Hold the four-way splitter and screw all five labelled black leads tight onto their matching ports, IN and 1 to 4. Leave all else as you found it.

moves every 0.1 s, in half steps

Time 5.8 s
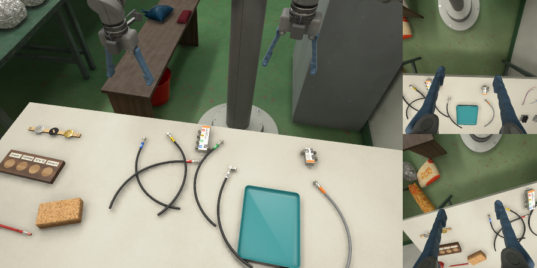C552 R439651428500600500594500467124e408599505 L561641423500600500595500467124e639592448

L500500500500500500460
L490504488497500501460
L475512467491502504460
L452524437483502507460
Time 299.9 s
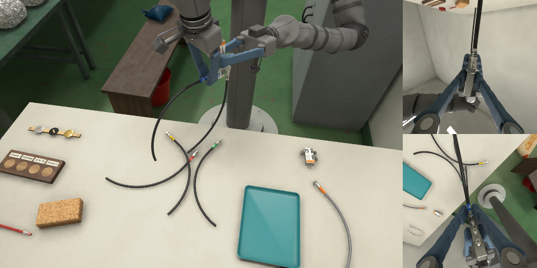C552 R501623392512599511435499576010e469582462 L506613398424487437565486425016e627649474

hold
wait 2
L500500500496498495500
L495502504481494484500
L491506509465492471500
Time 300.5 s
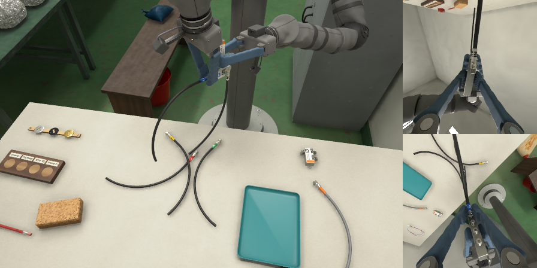C552 R501623392512599511435499576010e469582462 L506613399424487436565480427016e627649473

L489508512454490463500
L489508512453490460500
L494506508464494470500
L495502504
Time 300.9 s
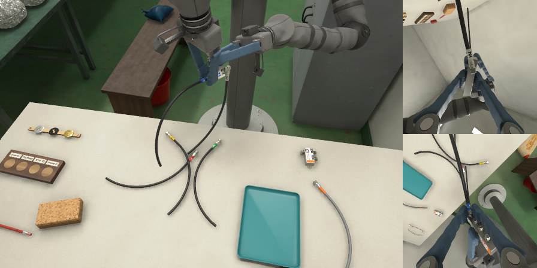C552 R501623392513599511435500576010e468582462 L504614400424487436562454436016e627648472

R500500500
hold
hold
hold
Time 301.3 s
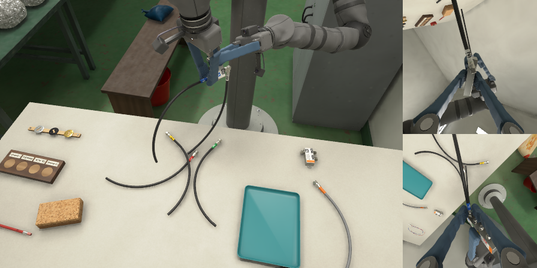C552 R501623392513599511435500576010e468582462 L504614401424487436561452437016e628647472

hold
R499500502502500501513
hold
hold
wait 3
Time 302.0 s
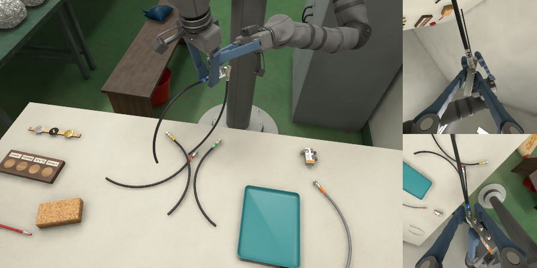C552 R501623392513599511435500576024e468582462 L504614400424487436561451438016e628647472

hold
hold
R500492500
R497470496
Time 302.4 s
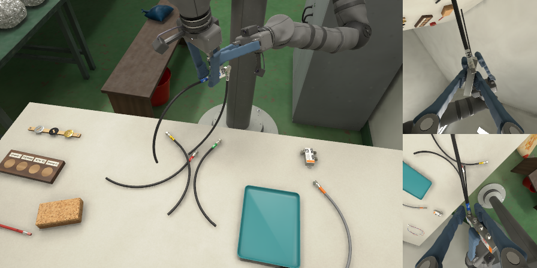C552 R501623392513599511435499576024e469582462 L504614400424487436561451438016e628647472

R495446493 L506500497500498500500
R494428486 L527500487498494499500
R498442483498498504500 L555502472496488495500
R506502485495496506500 L587502453492482494500e553488511
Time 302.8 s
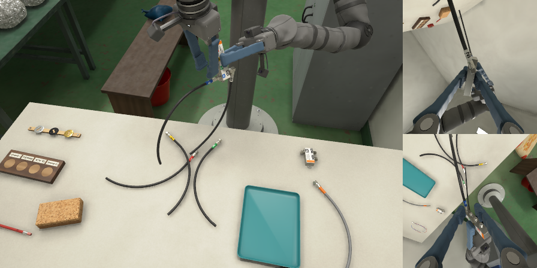C552 R500614390512599511435499576024e473574461 L508614398426487434563450441016e629647472

R516568490490494511500 L613502439489478490500e566484516
R522620493486494513500 L629502429489474490500e571482519
R525642495483492516500 L637502427490472488500e569484524
R527650496483492516500 L640502426490472488500e566484525
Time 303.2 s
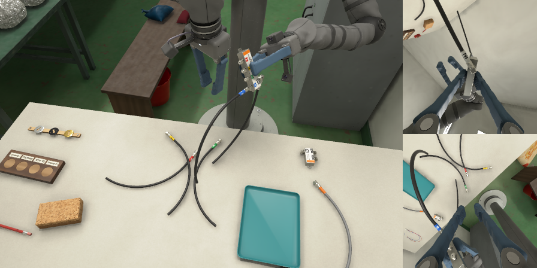C552 R503630389505600505432500574024e471584461 L527615388435487425567443452016e640644475

R530652495483490516500 L640504426489470487500e560484527
R528654494483492516500 L640504426489470486500e557484525
R527646496485492515500 L633504429491472486500
R521622498488494510500 L614502440492476489500
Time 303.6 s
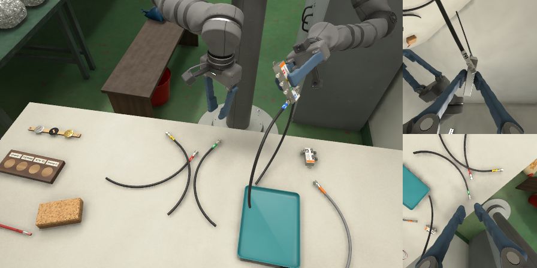C552 R508653388496600497429500571024e471600463 L548615377445487417568436465016e649642479

R517592498492496507500 L586500455495482493500
R512556499 L552502473
R507530499
hold
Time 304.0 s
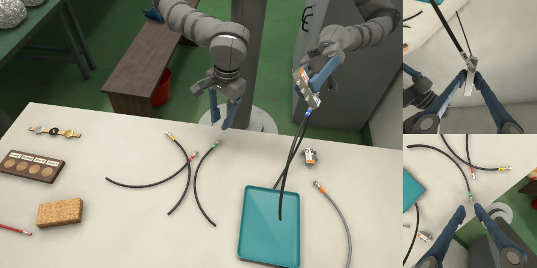C552 R509662388494600494428500570024e472607464 L557616372450487414569434470016e652641480

hold
L501498498
hold
hold
hold
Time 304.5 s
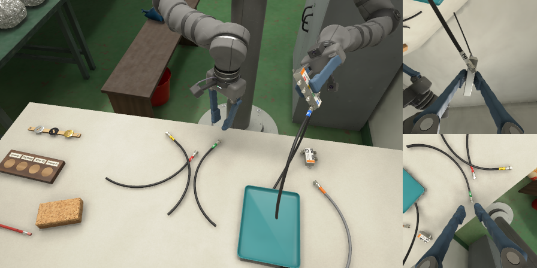C552 R509662388494600494428500570024e472607464 L557616372450487414569434470016e652641480

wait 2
R492512494500498500494
R482528486500496500500
R471552478500492500500
R465570473500490500500
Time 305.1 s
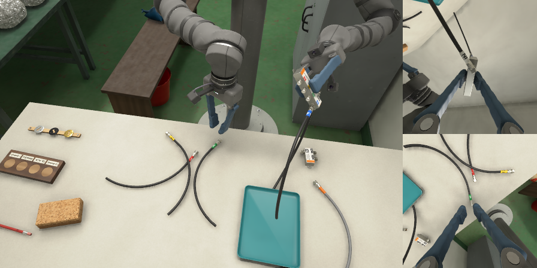C552 R507667386494600494427500568018e473608464 L557616372450487414569434470016e652641480

R470586475
R478592482497492501500
R488584489
R494570495
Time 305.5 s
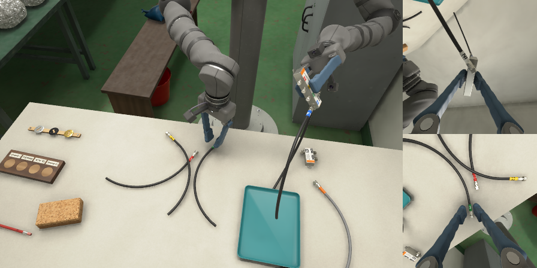C552 R504680384494600494424500565018e477611465 L557616372450487414569434470016e652641480

R496550498
R498536499
R500526500
R500518500
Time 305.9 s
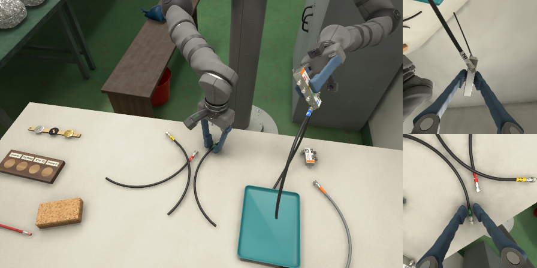C552 R503686383494600493424500565018e478613466 L557615372450487414569434470016e652641480

hold
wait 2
R500508500500500500491
hold
hold
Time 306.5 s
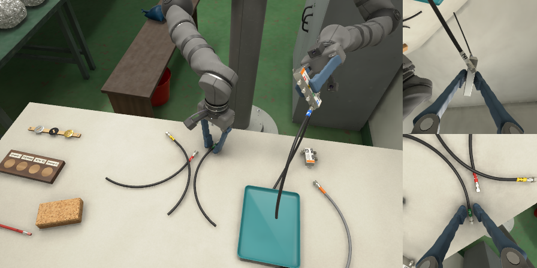C552 R503686383494600493424500565012e478614466 L557615372450487414569434470016e652641480

hold
L500500500
hold
hold
R500506500500500500495
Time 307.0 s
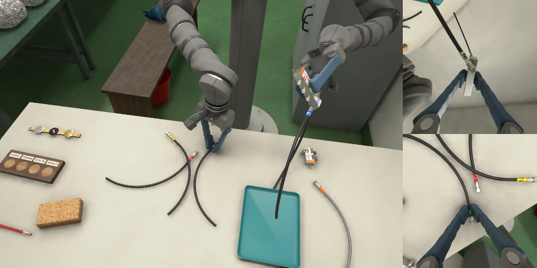C552 R503686383494600493424500565007e478614466 L557615372450487414569434470016e652641480

hold
hold
hold
hold
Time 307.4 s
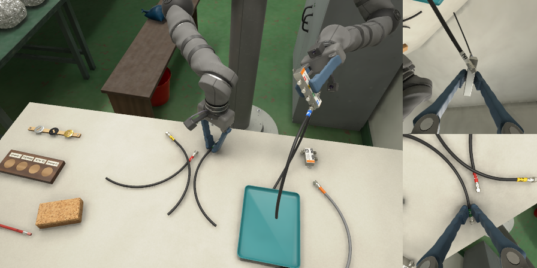C552 R503686383494600493424500565006e478614466 L557616372450487414569434470016e652641480

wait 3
R500482500
R500456500
R500416500
R500384500
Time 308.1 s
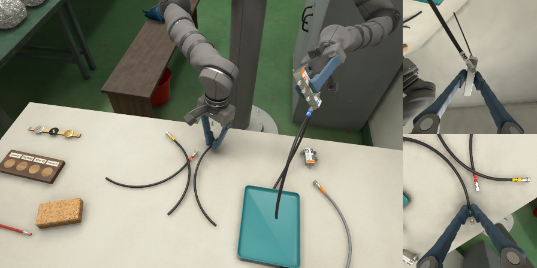C552 R503679383494600493424500565006e477613466 L557616372450487414569434470016e652641480

R500366500
R500358500502502501500
R497354501499504502500e484428483
R496354500498506504500 L496500503
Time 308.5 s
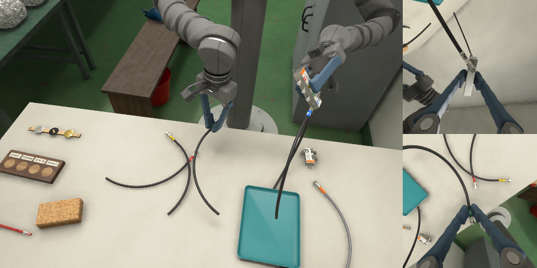C552 R503658383494600492425500566006e473605464 L557616372450487414569434470016e652641480

R488354501497508505500 L477500510500504500500
R487354500496510507500 L452500523500508500500
R482354500495512506500 L419498539498516499500
R478356500494512508500 L391498554498520499500
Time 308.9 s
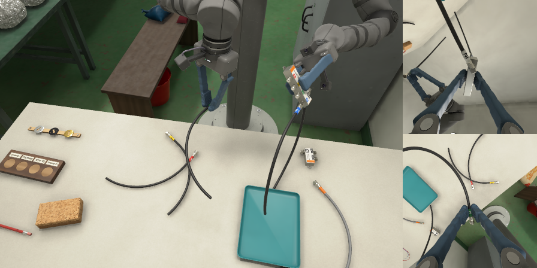C552 R501636383490599490428500570006e471593462 L550616376446487417567434467016e651641480

R475356501494512508500 L373500563498524499500e458504472
R473358500494512508500 L365500565500526500500e453504469
R468358501494512508500 L364500567500528500500
R461372502494512508500 L363500569500528500500
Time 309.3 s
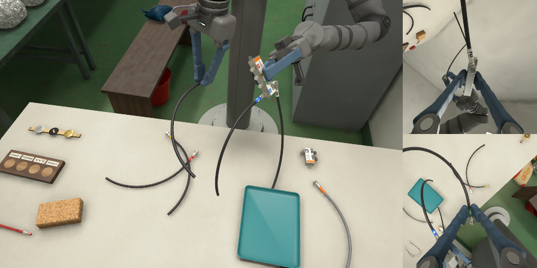C552 R497614383486598488433500574006e470580461 L530616385436487424562434459016e643643475

R453426507495510506500 L362498571500528500500
R453488512 L366500568500528500500
R468536515 L383498557500524500500
R486554513 L409500545501518498500
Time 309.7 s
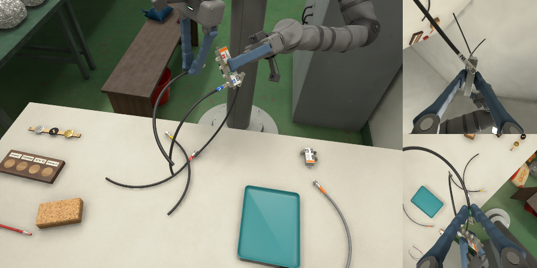C552 R491611385483598486435500576006e466576462 L510616395427487433556434451016e634644471

R500544509 L442498529
R503526506 L471500517
L487500507500504500500
hold
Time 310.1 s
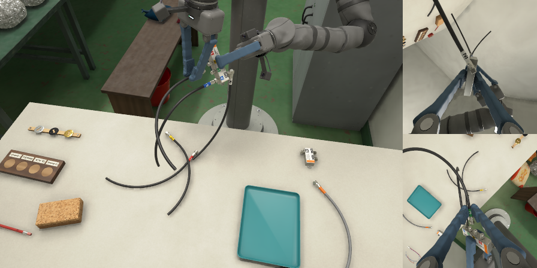C552 R491615386483598486435500576006e463580463 L505616398424488436554434448016e630643469

hold
hold
hold
hold
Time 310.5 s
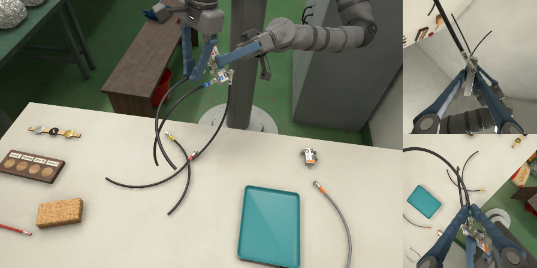C552 R491615386483598486435500576006e463580463 L505616398424488437554434448016e630643469

R509508496
R516516495
R520516497
R516512499497500501500
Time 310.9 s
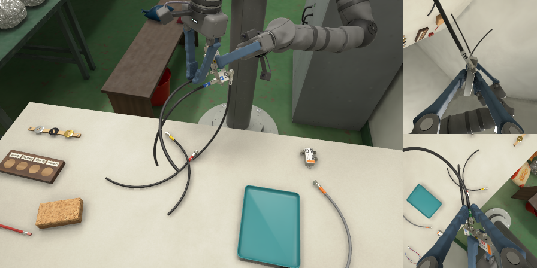C552 R493617385483598487436500576006e465581462 L505616398424488436554434448016e630643469

hold
hold
hold
hold
hold
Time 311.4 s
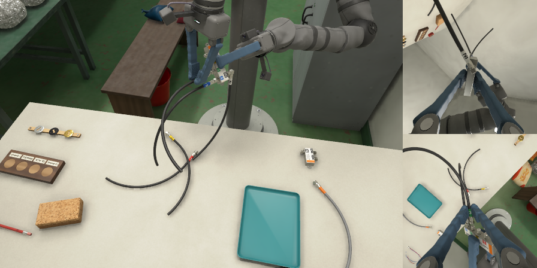C552 R494618385483597485435500576006e464582462 L505616398424488436554434448016e630643469

R503500504
R504500505
R504500505
R504500505
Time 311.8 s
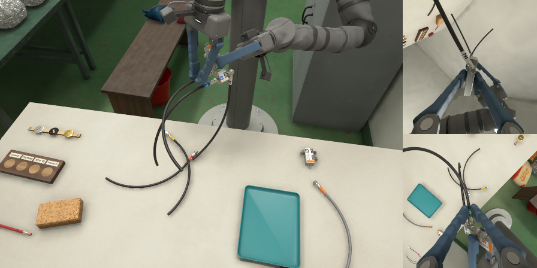C552 R494618386483597485436500576006e464582463 L505616398424488436554434448016e630643469

R504500505
R506500505
R508500506
R508500506
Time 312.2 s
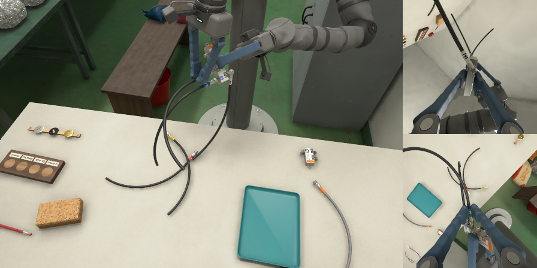C552 R495618387483597485436500576006e464582463 L505616398424488437554434448016e630643469

R508500506
hold
hold
hold
R502502501501500498515
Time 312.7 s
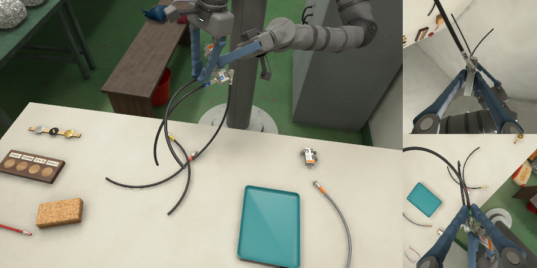C552 R496618387483597485436500577006e464582463 L505616398424488436554434448016e630643469

hold
hold
R502500501
hold
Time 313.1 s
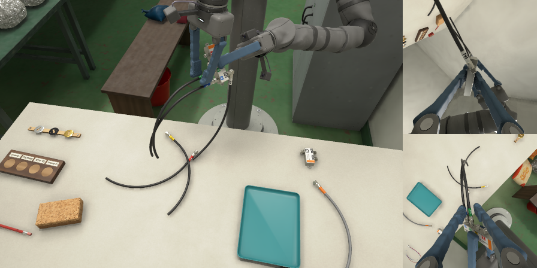C552 R496618387484598486436500577021e464582463 L505616398424488436554434448016e630643469

hold
R502500501503500499500 L500498500504500505500
R510502507510500489500 L504496497533504528500
R517506515521500477500 L505494494564510555500
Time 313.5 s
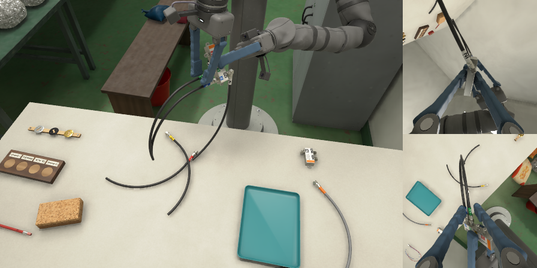C552 R497618388486598488436500577021e464582463 L505615398424488436557441443016e630644469

R523508521528500467500 L510494489592514579500e473544535
R524508524530500464500 L512496486604516590500e468548540
R520506517524500472500 L512498486611518595500e465548542
L512500486611518595500
